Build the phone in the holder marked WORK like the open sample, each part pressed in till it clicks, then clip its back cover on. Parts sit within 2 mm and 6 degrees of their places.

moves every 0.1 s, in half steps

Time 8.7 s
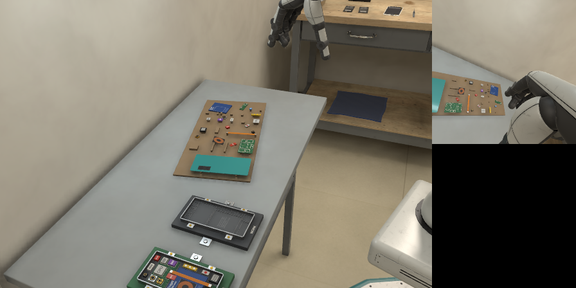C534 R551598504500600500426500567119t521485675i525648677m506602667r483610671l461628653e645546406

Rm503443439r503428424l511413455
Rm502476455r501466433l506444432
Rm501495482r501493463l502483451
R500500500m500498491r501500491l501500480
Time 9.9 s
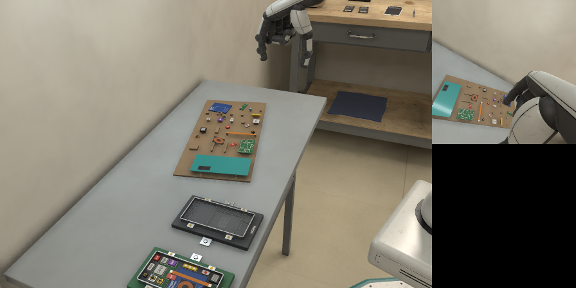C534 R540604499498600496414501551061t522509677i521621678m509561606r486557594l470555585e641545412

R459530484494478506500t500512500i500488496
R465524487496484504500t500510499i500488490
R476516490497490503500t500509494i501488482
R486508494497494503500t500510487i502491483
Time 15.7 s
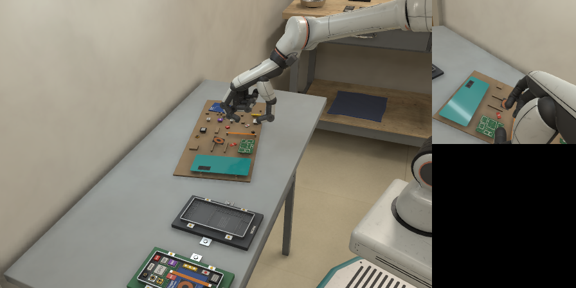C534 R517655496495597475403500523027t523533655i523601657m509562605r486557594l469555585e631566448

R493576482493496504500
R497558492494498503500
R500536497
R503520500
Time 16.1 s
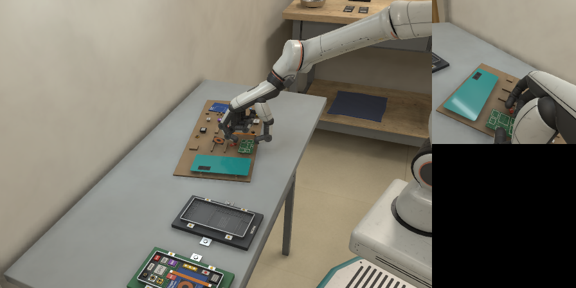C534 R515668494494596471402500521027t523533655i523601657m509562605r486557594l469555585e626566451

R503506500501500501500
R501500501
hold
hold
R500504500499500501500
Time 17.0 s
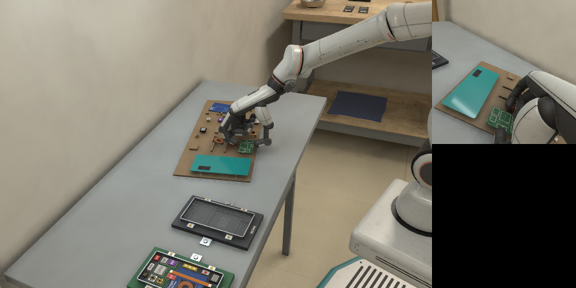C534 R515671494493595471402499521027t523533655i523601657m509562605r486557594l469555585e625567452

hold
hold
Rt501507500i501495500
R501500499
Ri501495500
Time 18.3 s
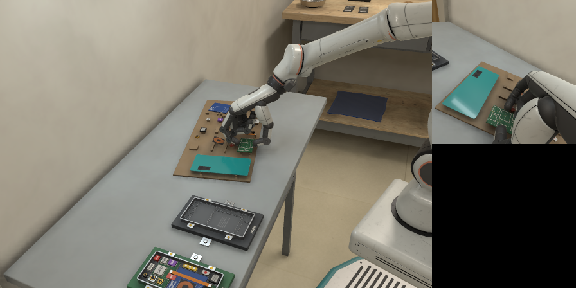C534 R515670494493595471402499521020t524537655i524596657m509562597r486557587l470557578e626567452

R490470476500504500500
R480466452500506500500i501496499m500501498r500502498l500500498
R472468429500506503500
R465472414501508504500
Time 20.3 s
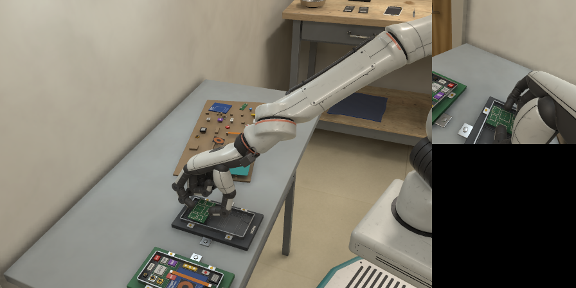C534 R484668424482595475409493542021t524537655i524596657m509563594r486559584l469557576e621567443

hold
R501504501501500501500
R503508500
R503508500501500501500
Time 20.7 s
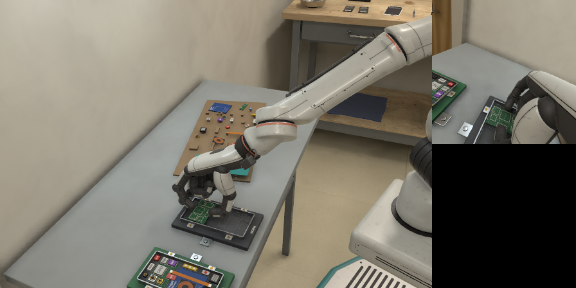C534 R484670424481595476410492542021t524537655i524596657m509563594r486559584l469557576e620567443

R501504501
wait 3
Rt500502499i500498499
Rt500501500i500499500
Rt500499500i500501500
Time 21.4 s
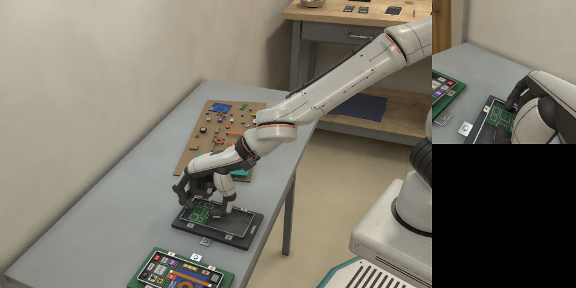C534 R484670424481595476410492542021t524537655i524596657m509563594r486559584l469557576e620567443

Rt500498500i500502500
Rt500497500i500503500
Ri500503500m500499504r500499503l500499502
Rm500499507r500497505
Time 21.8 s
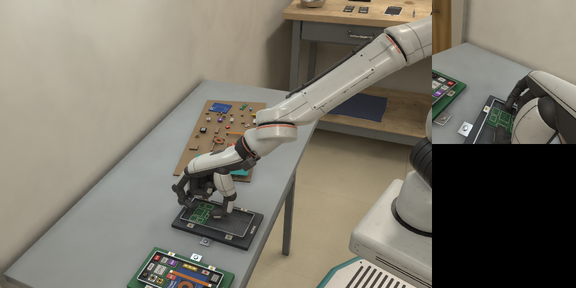C534 R484670424481595476410492542024t524535655i524598657m509562595r486559585l469557576e620567443

Rm500500508r500497505
Rm500500506r500498504l501500502
Rm500500504r500500503l501500502
R501492501t499500500r500500503l501500502
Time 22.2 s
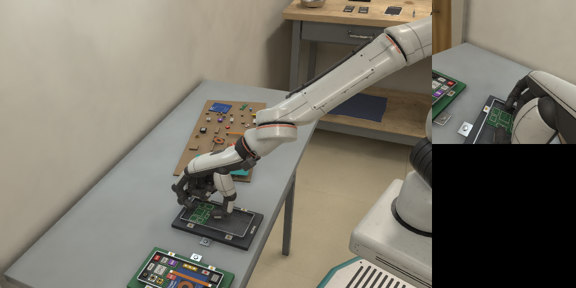C534 R484670424481595476410492542025t524534655i524599657m509562604r486556590l469556579e620567443

R501482501l500500502
R501478501m500500501r500501502l500500502
Rl500500502
R503496500l500500502
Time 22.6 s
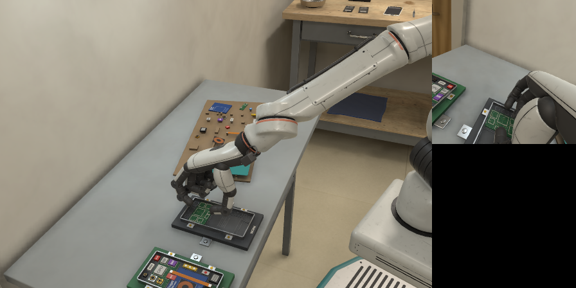C534 R484667424481595476410492542025t523534655i524599657m509562605r486557593l469556582e622567443

Rl500500502
hold
R503498508500502500500t501507500i500494500l501499502
R506498523500504500500t501512500i501488500
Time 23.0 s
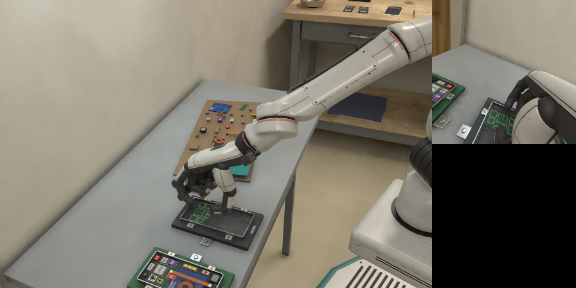C534 R484667425481595477410492543021t524537655i524596657m509562605r486557593l470556584e622567443

R511498542500508500500t501504499i500497498m500500499l501499500
R517496565497516500500t501510496i501491495m500500496r499500497l500500497
R521494583497522500500t500498500i500496500m500501500r499500501l501500500
R524494598499526499500t500499501i500497502m500500501l500500501
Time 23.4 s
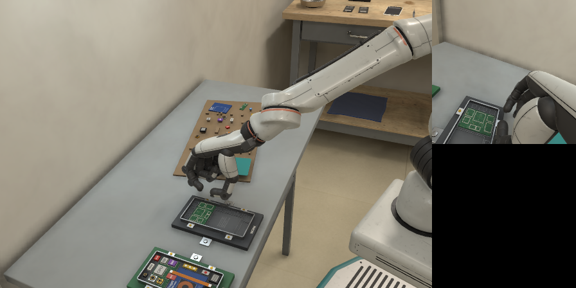C534 R488666440478595477416493554009t525544653i525588655m509562603r486557593l470555583e626566445

R524494606499528499500t500499502i500499502m500500503r500500502
R524492609500532500500t500503500i500499500
R526490607500534500500t501509497i502490496m500500498r500500498l501500498
R526490607500534500500t500502500i500499500m500501500r501500500l501500500
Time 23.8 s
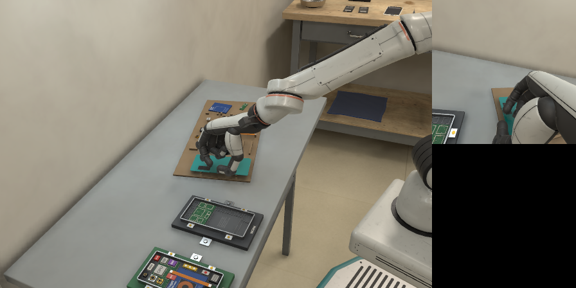C534 R493665463473594481431495572003t525548653i526584655m509561604r486557593l470555584e630566446

R527490609499536499500t500505498i500495498m500500499r500500499l501500499
R527490609499538499500t499498502i499504502m500500502r500500501l500500501
R524490606500538500500
R524492603500538500500
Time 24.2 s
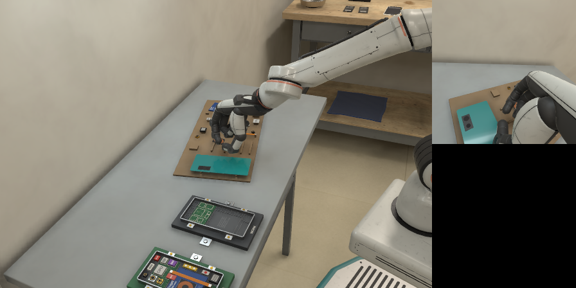C534 R497663484469594486450497586004t524548654i525586656m509561605r486557593l470555584e631566446

R524494600500540500500
R523494599500540500500
R520494593500538500500
R520498590500538500500
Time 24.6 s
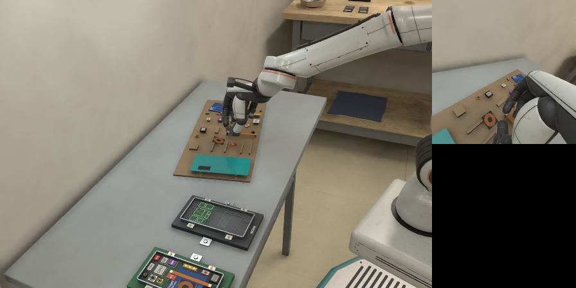C534 R502662508465594494479499598006t524547655i525586657m509561606r486557594l470555584e627566448

R521500586501538501500
R521502583501540501500
R518504575500538500500
R514510568500536500500
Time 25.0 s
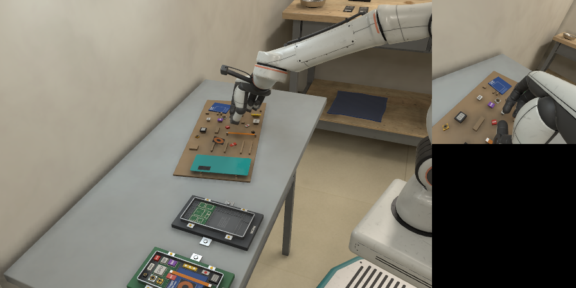C534 R506663525464593502507500600006t524547655i525586657m509561606r486557594l470555584e621567451

R511514554501532501500
R509514537501524501500
R506512520501516501500
R501512507
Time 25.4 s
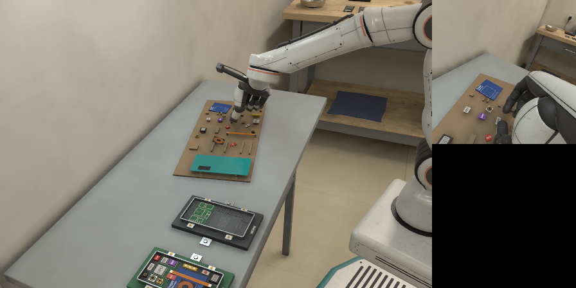C534 R508667532464593508523501597006t524547655i525587657m509561606r486557594l470555584e615569454

R500510500
R501504499501500499500
hold
hold
hold
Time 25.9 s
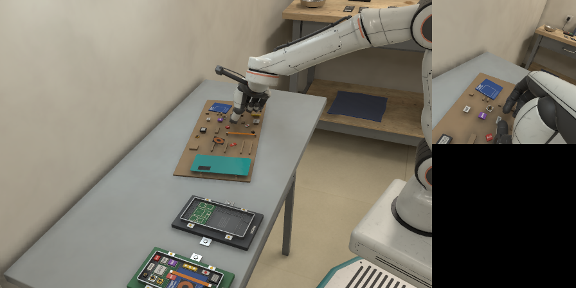C534 R508668532464593508523500597006t524547655i525587657m509561606r486557594l470555584e614569454

R492504503
R484510504
R489512503
R497510500
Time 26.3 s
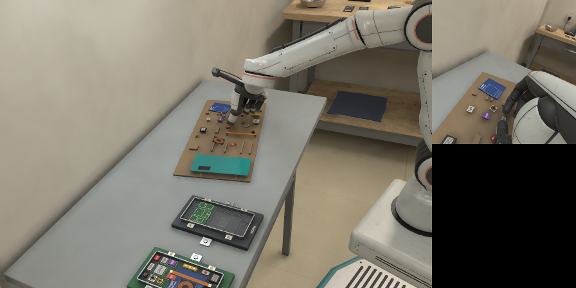C534 R505670533465593508523500597006t524547655i525587657m509561606r486557594l470555584e611570456

R501506501
R503502500
hold
hold
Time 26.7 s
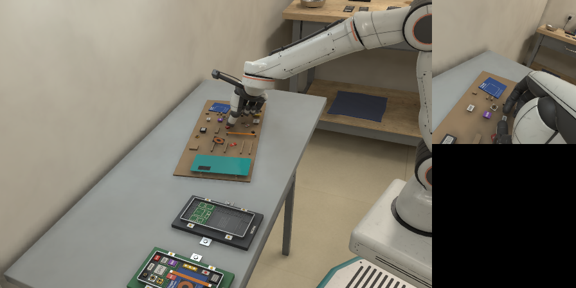C534 R505671533464593508523500597006t524547655i525587657m509561606r486557594l470555584e611570456

hold
Rt500504500i500497500
Rt500506500i500495500
Rt500506500
Rt500504500i500495500
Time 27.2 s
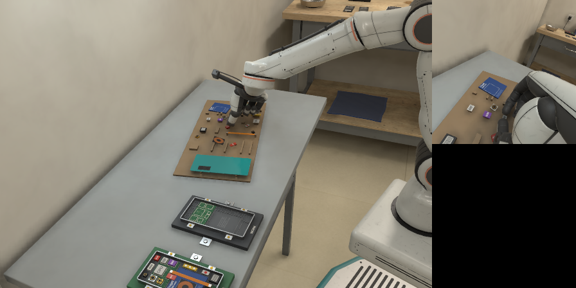C534 R505671533464593508523500597000t524551655i525584657m509561605r486557594l470555584e611570456

Rt500499499i500498499
Rt501500498i501497498m500501497r500501497l501501498
Rm500500496r500500496l501501496
R501492501t500503499i500497499m500500495r500500496
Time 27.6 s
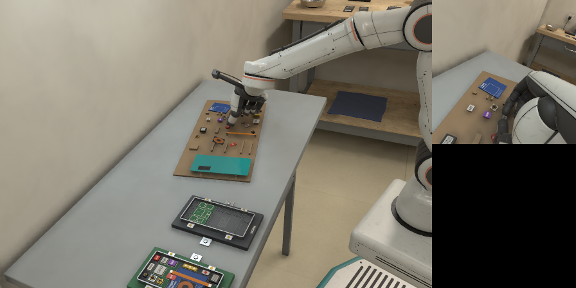C534 R505671533464593508523500597001t524550655i526582657m509562604r486558592l470556583e611570456

R500482497m500500495r500500496l500500496
R497474480500502500500l500501497
R491470460500504500500m500501497r500501497
R484470436500504500500
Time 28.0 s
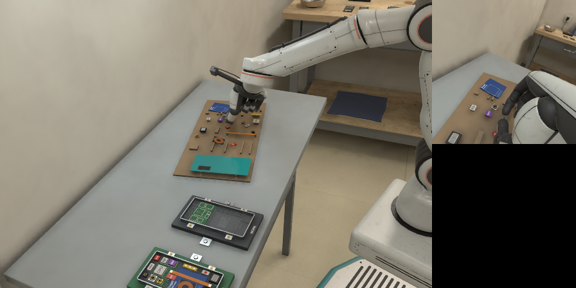C534 R504666529464593509524500597001t524550655i525582657m509562598r486558587l470557578e612569454

R480472418500504500500
R476478405499506499500
R476484402499506499500
R473488400499504499500
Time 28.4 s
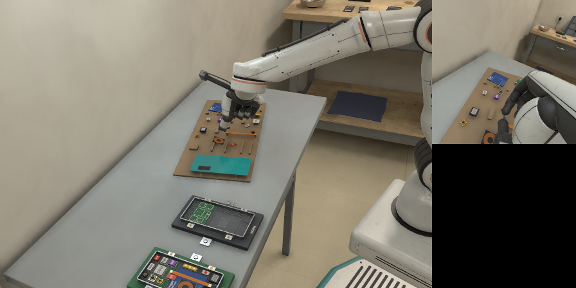C534 R500662512465593511528500596001t524550655i525582657m509563597r486558586l470557578e612569450

R474490401497504500500
R474492398497506500500
R474494398499506501500
R474498398499504501500
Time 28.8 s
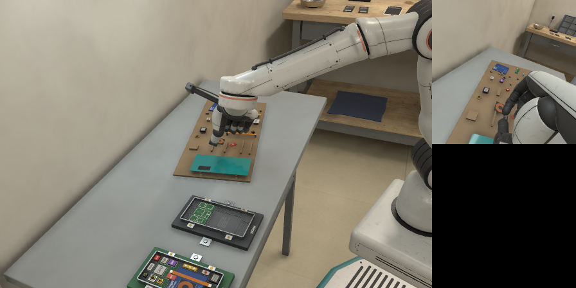C534 R493660488465593513533499594001t524550655i525582657m509563597r486558586l470557578e607570445

R476498400497504500500
R474500398499504499500
R473502400499504499500
R473504400497504500500
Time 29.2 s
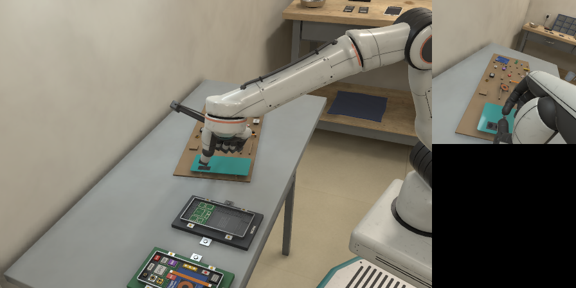C534 R487660466466593514537499593001t524550655i525582657m509563597r486558586l470557578e599573439

R474506398497504500500
R474508398497504500500
R474512401499506501500
R474514407499506501500
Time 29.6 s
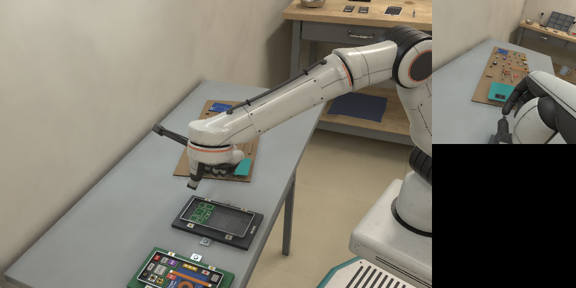C534 R482661446467593515540500592001t524550655i525582657m509563597r486558586l470557578e590579431

R479518417499504501500
R483520435497504500500
R489520455
R494518477
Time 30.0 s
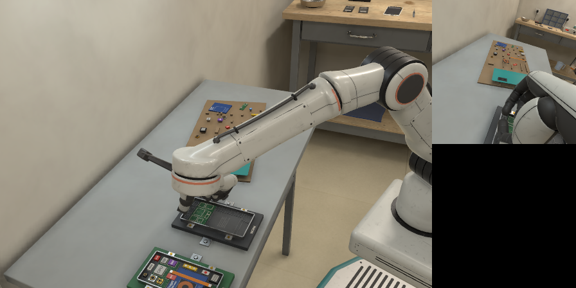C534 R477666429468593516544500590001t524550655i525582657m509563597r486558586l470557578e582586424

R500514494499500501500
hold
hold
R501498501
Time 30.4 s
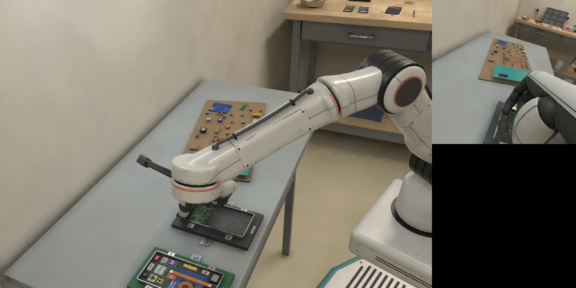C534 R477667428467593516544500590001t524550655i525582657m509563597r486558586l470557578e582587424

hold
hold
R501502501499500499500
R501504501497502497500
R501506501
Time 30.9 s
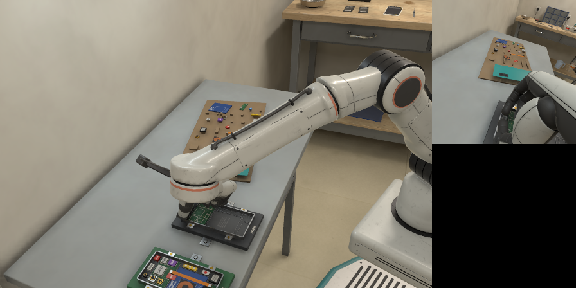C534 R477668428468594515545501590001t524550655i525582657m509563597r486558586l470557578e581587424

R501506501
R501504501
R501502501
hold
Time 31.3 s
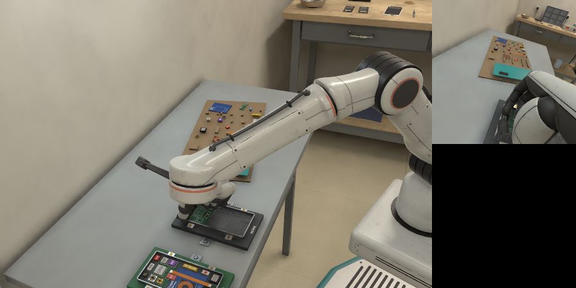C534 R477670428469594515545501589001t524550655i525582657m509563597r486558586l470557578e580587424

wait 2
Rt500501499i500499499
Rt501500500i500499500
Rt500499500i500501500
Rt500498500i500502500
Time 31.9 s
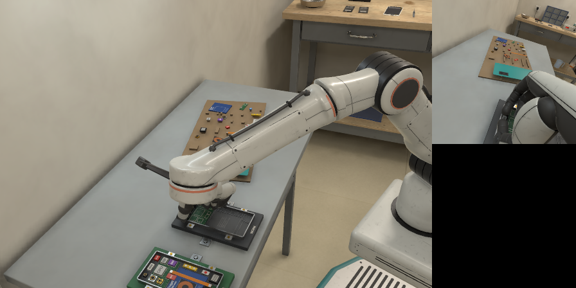C534 R477670428469594515545501589001t524550655i525582657m509563597r486558586l470557578e580587424

Rt500497500i500503500
Rt500498500i500503500m500500503r500500503l500499502
hold
Rm500500503l500500502
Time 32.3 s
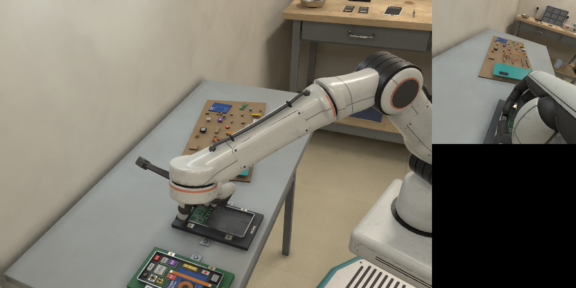C534 R477670428469594515545501589006t524547655i526586657m509563600r486558589l469556580e580587424

R503494500m500500503r499500503l500500502
R503486500m500500503l500500502
R504478510500504500500m500500503r500500503l500500502
R509476531500510500500m500500503r500500503l501500502
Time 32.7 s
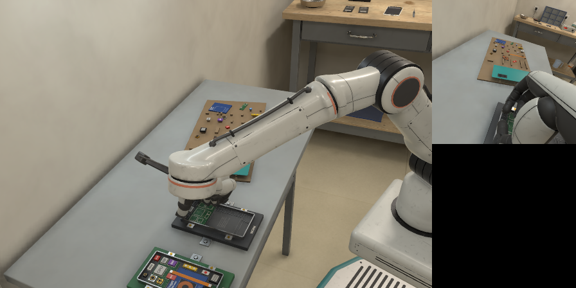C534 R478667430469594516547501588006t524547655i526586657m509562603r486558592l469557582e581587424

R516476555499514499500
R521478575499518499500m500500502r500499501l501499501
R526482588499520499500l500499501
R528484596501520499500
